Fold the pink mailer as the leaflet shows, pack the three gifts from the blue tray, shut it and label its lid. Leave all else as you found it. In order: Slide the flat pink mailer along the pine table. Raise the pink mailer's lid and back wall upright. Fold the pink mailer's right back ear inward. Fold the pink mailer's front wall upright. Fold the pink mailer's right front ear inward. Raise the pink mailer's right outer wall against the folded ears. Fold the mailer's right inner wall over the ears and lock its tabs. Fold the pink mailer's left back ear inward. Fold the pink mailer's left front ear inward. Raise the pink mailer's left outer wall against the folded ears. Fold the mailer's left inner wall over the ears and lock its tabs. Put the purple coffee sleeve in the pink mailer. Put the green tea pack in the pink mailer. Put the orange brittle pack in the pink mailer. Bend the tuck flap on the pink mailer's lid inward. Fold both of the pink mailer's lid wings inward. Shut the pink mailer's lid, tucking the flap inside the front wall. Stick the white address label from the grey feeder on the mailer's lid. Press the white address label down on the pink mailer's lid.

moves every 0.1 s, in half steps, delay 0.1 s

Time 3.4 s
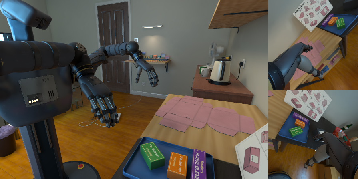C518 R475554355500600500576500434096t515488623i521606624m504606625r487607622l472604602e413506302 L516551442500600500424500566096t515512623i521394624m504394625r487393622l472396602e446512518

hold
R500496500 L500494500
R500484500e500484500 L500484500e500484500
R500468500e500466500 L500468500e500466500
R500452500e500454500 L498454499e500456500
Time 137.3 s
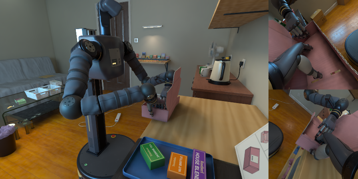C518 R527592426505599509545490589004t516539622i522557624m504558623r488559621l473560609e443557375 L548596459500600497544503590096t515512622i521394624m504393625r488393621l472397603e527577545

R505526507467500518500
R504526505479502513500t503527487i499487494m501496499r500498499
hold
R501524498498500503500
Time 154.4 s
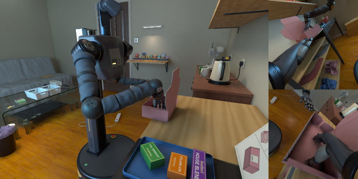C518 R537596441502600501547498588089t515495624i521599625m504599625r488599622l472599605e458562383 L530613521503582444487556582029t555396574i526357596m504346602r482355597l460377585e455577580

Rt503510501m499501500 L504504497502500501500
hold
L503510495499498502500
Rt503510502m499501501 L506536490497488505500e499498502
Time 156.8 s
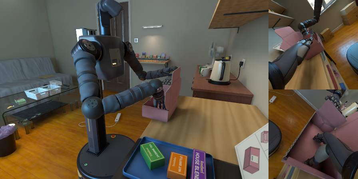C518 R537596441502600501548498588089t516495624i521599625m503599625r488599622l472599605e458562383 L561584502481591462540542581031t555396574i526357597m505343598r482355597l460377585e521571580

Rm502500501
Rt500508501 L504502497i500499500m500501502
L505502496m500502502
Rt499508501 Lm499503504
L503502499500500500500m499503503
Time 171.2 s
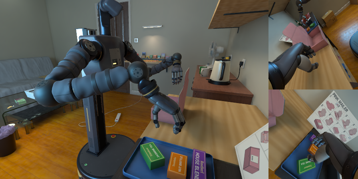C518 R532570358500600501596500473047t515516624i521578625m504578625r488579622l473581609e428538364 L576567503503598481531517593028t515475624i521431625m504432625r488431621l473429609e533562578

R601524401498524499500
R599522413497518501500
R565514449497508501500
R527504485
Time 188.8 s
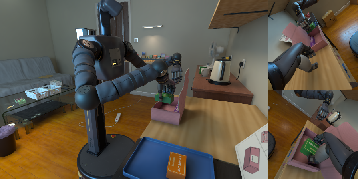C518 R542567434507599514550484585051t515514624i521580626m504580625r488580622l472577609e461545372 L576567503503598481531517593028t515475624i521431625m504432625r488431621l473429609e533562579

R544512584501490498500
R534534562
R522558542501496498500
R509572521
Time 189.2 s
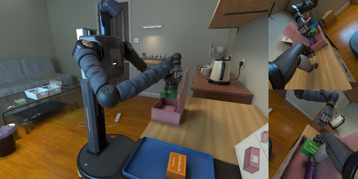C518 R552571452507599515544483588051t515514624i521580626m504580625r488580622l472577609e476549382 L576567503503598481531517593028t515475624i521431625m504432625r488431621l473429609e533562578

R502574505
R498566499500500500500
R498556499
R500542500
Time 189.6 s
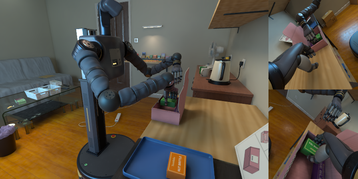C518 R553586455507599516543483589051t515514624i521580626m504580625r488580622l472577609e475555386 L576567503503598481531517593028t515475624i521431625m504432625r488431621l473429609e533562578

R498530499t500509499i500496499m500497499
R500514500t500503500i500499500m500499500r500499500
R498506499t500499500i500501500m500501500r500501500l500501500
Rt500498500i500502500m500502500r500503500l500503500
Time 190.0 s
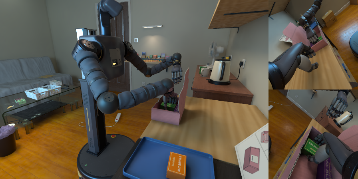C518 R553593455507599515543483589052t515514624i521581625m504580625r488580622l472577609e473558387 L576567503503598481531517593028t515475624i521431625m504432625r488431621l473429609e533562579

Rt500497500i500503500m500503500r500504500l500504500
Rt500496500i500504500m500504500r500504500l500505500
Rt500496500i500503500m500503500l500505500
Ri500501500l501504500
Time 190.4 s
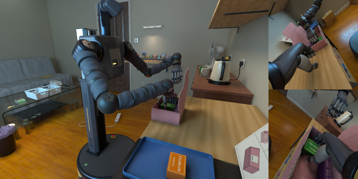C518 R553593455507599515543483589058t515510624i521584626m504584625r488584622l472581609e473558387 L576567503503598481531517593028t515475624i521431625m504432625r488431621l473429609e533562578

Rt500499500r500501500
Rl500502500
R500494500l500503500
R500472500
R501446498498500499500
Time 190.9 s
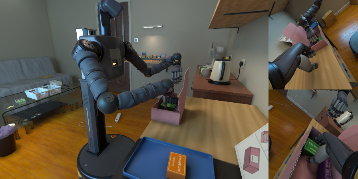C518 R553593455507599515543483589062t515508624i521585626m504585625r487586622l472587609e473558387 L576567503503598481531517593028t515475624i521431625m504432625r488431621l473429609e533562578

R501418494495500502500
R499404486491500504500t500496500i500504500m500504500r500504500l500502500
R489418466490502506500t500495500i500505500m500506500r500506500l500503499e512448470
R475446447493506505500l500504499
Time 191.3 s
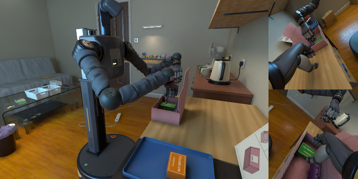C518 R553577453506599512543487589064t515507624i521586626m504586625r487587622l473589609e477551384 L576567503503598481531517593028t515475624i521431625m504432625r488431621l473429609e533562578

R454468422495514504500m500502500r500502500
R438482401496522503500
R431490390496530503500
R431492390499534502500
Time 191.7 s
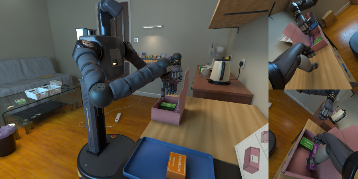C518 R544569437504600507552492585072t515503624i521590626m504591625r487591622l473593608e467544374 L576567503503598481531518593028t515475624i521431625m504432625r488431621l473429609e533562578

R435494390499536502500
R442498390500540500500
R461500386504548497500
R480500384506554494500e405452486
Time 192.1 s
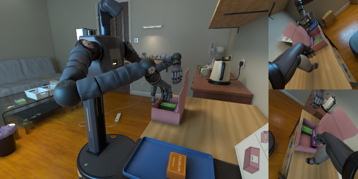C518 R531567413505600505573493568072t515503624i521590626m504591625r487591622l473593608e441538364 L576567503503598481531518593028t515475624i521431625m504432625r488431621l473429609e533562578

R499500383505558491500
R513502383503560490500
R517504384502560492500
R516504381500560496500
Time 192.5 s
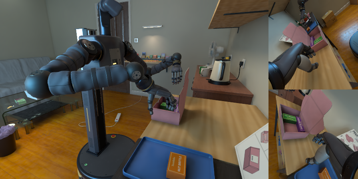C518 R530567388513599505594486531072t515503624i521590626m504591625r487591622l473593608e424529362 L576567503503598481531517593028t515475624i521431625m504432625r488431621l473429609e533562579

R518512377499560497500
R521524377498560499500
R523534377498558499500
R522536386498552499500
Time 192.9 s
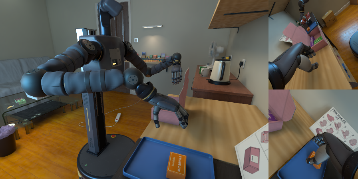C518 R534570362517599499598483488072t515503624i521590626m504591625r487591622l473593608e422529362 L576567503503598481531517593028t515475624i521431625m504432625r488431621l473429609e533562579

R516524431499532502500
R506508476
hold
R501500503498500499500
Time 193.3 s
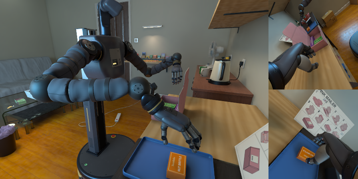C518 R537575345515599495592484464072t515503624i521590626m504591625r487591622l473593608e427533363 L576567503503598481531517593028t515475624i521431625m504432625r488431621l473429609e533562579

hold
hold
R501520489506500517500
R500540479512500532500
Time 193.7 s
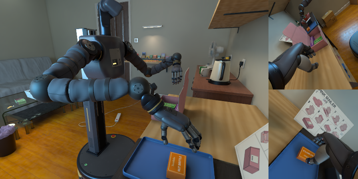C518 R537575346516599494592483464072t515503624i521590626m504591625r487591622l473593608e427534363 L576567503503598481531517593028t515475624i521431625m504432625r488431621l473429609e533562579

R502564485509500525500
R501576494
R497568501
R498544499t500505500i500496500m500496500r500496500l500496501
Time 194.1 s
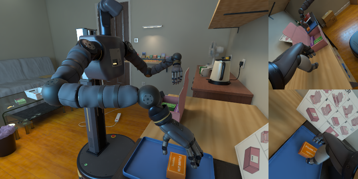C518 R537588343500600500593500464072t515503624i521590626m504591625r487591622l473593608e435538364 L576567503503598481531517593028t515475624i521431625m504432625r488431621l473429609e533562579

R500524500t500513500i500489500m500488500r500488500l500489501
R502508501i500489500m500488500r500488500l500488501
Rt500502500i500499500m500499500r500495500l500496500
Rt500504500i500500499m500502500r500498500l500499500
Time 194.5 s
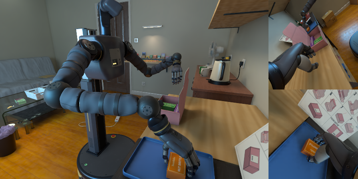C518 R537594343500600500593500464053t515513624i521581626m504581625r487581622l473582609e435540365 L576567503503598481531517593028t515475624i521431625m504432625r488431621l473429609e533562579

Rt500509500i500498500m500501500
Rt500512499i500494500m500496500r500497500l500497500
Rt500511499i500493500m500495500r500498500l500497500
Rt500511498i500492499l500497500
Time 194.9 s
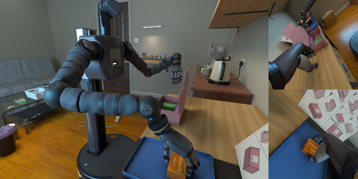C518 R537594343500600500593500464052t516515625i521582625m504582625r487581622l473581609e435540365 L576567503503598481531517593028t515475624i521431625m504432625r488431621l473429609e533562579

Rm500496499r500498500l500497500
Rl499500500
Rr500498500
R500496500t500512499i500494500m500498500l501500500
R500480500
R500460500
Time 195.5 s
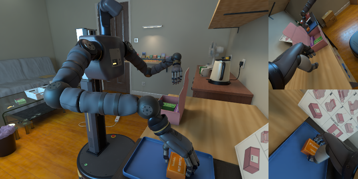C518 R537594343500600500593500464051t516514624i521580625m504580625r487580622l472579609e435540365 L576567503503598481531517593028t515475624i521431625m504432625r488431621l473429609e533562579

R500438500
R499428502
R499450502l499500500e500476491
R500480500
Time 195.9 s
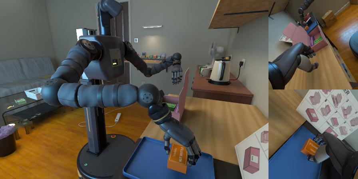C518 R537582343500600499593500464051t516515625i521580626m504581625r487580622l473579609e435537363 L576567503503598481531517593028t515475624i521431625m504432625r488431621l473429609e533562579

hold
hold
R478464540502476501500
R457430581502452501500
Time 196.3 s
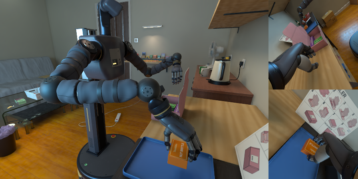C518 R537580343500600500593500464051t516515625i521580626m504581625r487580622l472579609e435535363 L576567503503598481531517593028t515475624i521431625m504432625r488431621l473429609e533562579

R449432604500440500500
R453456616500436500500
R462478625500434500500
R467492633502432501500
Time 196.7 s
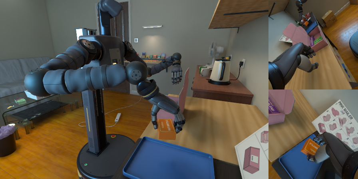C518 R527568363500600499600500503051t516515625i521580626m504581625r487580622l472579609e424527361 L575567503503598481531517593028t515475624i521431625m504432625r488431621l473429609e533562578

R478498637502432501500
R494498638502434501500
R520498633502438501500
R545500624502440501500t499512498l500499500
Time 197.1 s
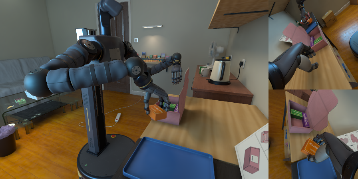C518 R523567391500600499587500549051t516515625i521580626m504581625r487580622l472579609e426530361 L575567503503598481531517593028t515475624i521431625m504432625r488431621l473429609e533562578

R564502619502444501500e631548523
R570502617500448500500
R565504610501456498500
R553512598501466498500
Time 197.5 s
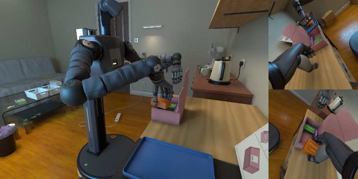C518 R534567417500600500559501580051t515515624i521580626m504581625r487580622l472579609e453540367 L576567503503598481531517593028t515475624i521431625m504432625r488431621l473429609e533562579

R538536572500478500500
R523560545500488500500
R509574521
R502578505
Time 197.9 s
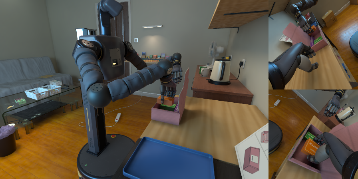C518 R543574434499600500543501590051t515515624i521580626m504581625r487580622l472579609e468546375 L576567503503598481531517593028t515475624i521431625m504432625r488431621l473429609e533562579

R500570500
R500558500
R500542500
R498532499t499509499i500495499
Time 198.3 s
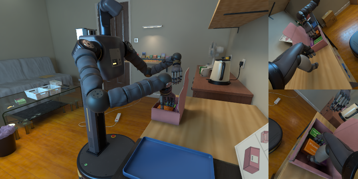C518 R543589434500600500543500590051t515515624i521580626m504581625r487580622l472579609e466552378 L576567503503598481531517593028t515475624i521431625m504432625r488431621l473429609e533562579

R498518499t500503500i500498500m500499500r500499500
Rt500499500i500501500m500501500r500501500l500501500
Rt500498500i500502500m500503500r500503500l500503500
Rt500497500i500504500m500504500r500504500l500504500
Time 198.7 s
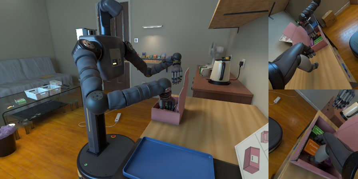C518 R543594434500600500543500590053t516513624i521581626m504581625r487580622l472579609e465553379 L576567503503598481531517593028t515475624i521431625m504432625r488431621l473429609e533562579

Rt500496500i500504500m500504500r500505500l500505500
Rt500496500i500502500l500505500
Rm500501500l500504500
hold
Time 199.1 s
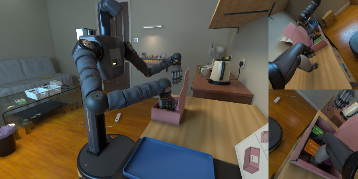C518 R543594434500600500543500590061t515509624i521585625m504585625r487586622l472586609e464553379 L576567503503598481531517593028t515475624i521431625m504432625r488431621l473429609e533562579

hold
R500496500
R500480500
R500460500
R501442498501500498500
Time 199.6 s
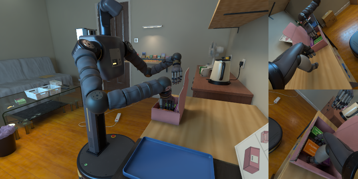C518 R543591434500600500543500590062t515508624i521585625m504585625r487586622l472587609e465553378 L576567503503598481531517593028t515475624i521431625m504432625r488431621l473429609e533562579

R500428496504500497500
R496418482512500495500
R495418472518500492500
R494448478
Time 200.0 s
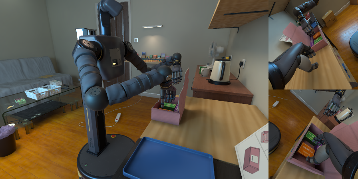C518 R543575432503600506543494590062t515508624i521585625m504585625r487586622l472587609e465548375 L576567503503598481531518593028t515475624i521431625m504432625r488431621l473429609e533562579

hold
R500498500
R502500501
R501496503503504499500t500505500i500496500m500496500r500496500l500495500
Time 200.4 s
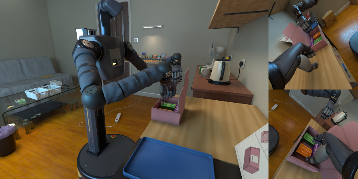C518 R543571430504600509543490590062t515508624i521585625m504585625r487586622l472587609e463547373 L576567503503598481531517593028t515475624i521431625m504432625r488431621l473429609e533562578

R501472519504524497500t500512500i500488500m500488500r500488500l500488500e493492492
R502448538505548496500t500512500i500488500m500488500l500488500
R503434543506560494500t500511500i500493500m500489500l500496500
R505432537508562493500t500503499m500499499r500494499l500496500
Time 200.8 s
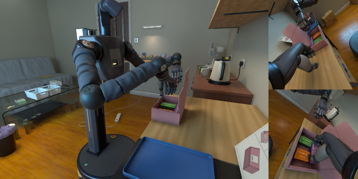C518 R543564435509599510562487577039t516519625i521574626m504574625r487575622l472576609e462545372 L576567503503598481531517593028t515475624i521431625m504432625r488431621l473429609e533562578

R507432524509560491500t499500500i500497500m500497500
R508430514509560489500t499500500i500498500m500499500
R512428507507560488500t500505499i500497499m500497500
R515430506506560485500t500501500i500499500m500499500
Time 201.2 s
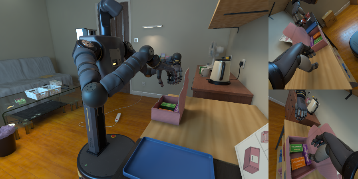C518 R545549440521597509588477542034t515521624i521571625m504571625r487570621l472573609e464543372 L576567503503598481531517593028t515475624i521431625m504432625r488431621l473429609e533562578

R521432503504560484500t500504500i500497500m500499500
R527436501503560483500t500500501i500500501
R533442498499560486500
R542448494498562487500t500499500i500501500
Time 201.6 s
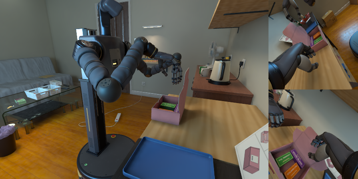C518 R551534440534594500594466500030t515525624i521569626m504570625r487570621l472573609e477541377 L576567503503598481531517593028t515475624i521431625m504432625r488431621l473429609e533562578

R568456485498562492500
R583466478497558494500
R560482483497536496500
hold
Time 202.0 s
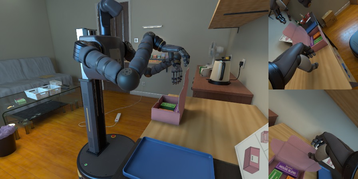C518 R565525436537591484583460462031t515524624i521570626m504569625r487570621l472573609e495533389 L576567503503598481531517593028t515475624i521431625m504432625r488431621l473429609e533562578

hold
hold
hold
hold
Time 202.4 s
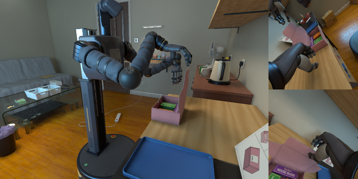C518 R566525436537591483582459460031t515524624i521570626m504569625r487570621l472573609e497532391 L575567503503598481531517593028t515475624i521431625m504432625r488431621l473429609e533562578

R502502501
R501502498 L500500500
hold
hold
